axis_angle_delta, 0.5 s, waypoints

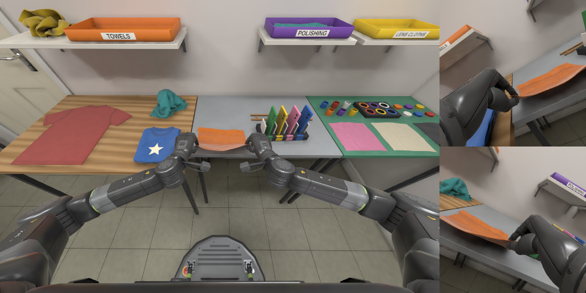R 509 -120 77, 55 23 -80, 82 0 57, 0, tips 15 40 125, 16 53 126, 6 45 63, -10 43 56, -22 42 51. L 512 99 77, 56 -16 -81, -82 0 -57, 0, tips 14 -36 124, 17 -47 124, 7 -45 62, -10 -43 56, -22 -42 51. Base. Head 0 47. Camera 104 0 564, 63 0 -78, 0 -100 0

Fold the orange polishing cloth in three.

right position: 1.4 -0.2 6.4; rotation: -0.09 0.99 -0.04 10.9; thumb: 0.1 1.4 -0.5; index: 0.2 -1.3 -0.5; middle: 0.0 0.0 0.1; ring: 0.0 0.0 0.0; little: 0.0 0.0 0.0
left position: 1.4 0.2 6.4; rotation: -0.03 1.00 -0.01 10.8; thumb: 0.2 -1.3 -0.4; index: 0.2 1.0 -0.5; middle: 0.0 0.0 0.0; ring: 0.0 0.0 0.0; little: 0.1 0.1 0.1
base: 0.1 0.0 0.0
